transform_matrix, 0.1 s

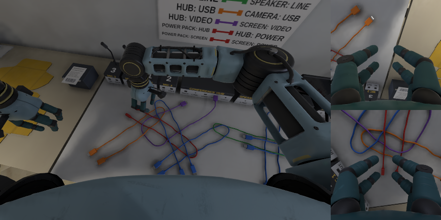R 409 86 110, 0 -1 -100, -91 42 0, 23, tips 18 -20 131, 19 19 131, -19 19 131, -19 -19 131. L 291 372 188, 0 0 -100, 0 100 0, 27, tips 18 21 131, 19 -22 131, -19 -21 131, -19 21 131. Base. Head 0 60. Camera 121 7 570, 50 0 -87, 0 -100 1
right matrix: -0.416 -0.909 -0.004 0.409 -0.909 0.416 -0.006 0.086 0.007 0.001 -1.000 0.110; gripper: 0.023; thumb: 0.018 -0.020 0.131; index: 0.019 0.019 0.131; middle: -0.019 0.019 0.131; ring: -0.019 -0.019 0.131
left matrix: -1.000 0.003 0.002 0.291 0.003 1.000 -0.001 0.372 -0.002 -0.001 -1.000 0.188; gripper: 0.027; thumb: 0.018 0.021 0.131; index: 0.019 -0.022 0.131; middle: -0.019 -0.021 0.131; ring: -0.019 0.021 0.131
base: 0.000 0.000 0.000
head: -0.001 1.049

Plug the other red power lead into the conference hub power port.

right matrix: -0.416 -0.909 -0.003 0.408 -0.909 0.416 -0.003 0.084 0.004 0.002 -1.000 0.110; ring: -0.019 -0.020 0.131
left matrix: -1.000 0.003 0.003 0.290 0.003 1.000 0.002 0.370 -0.003 0.002 -1.000 0.189; thumb: 0.018 0.022 0.131; index: 0.019 -0.021 0.131; middle: -0.019 -0.022 0.131; ring: -0.019 0.022 0.131
base: 0.004 0.021 0.000
head: -0.001 1.047
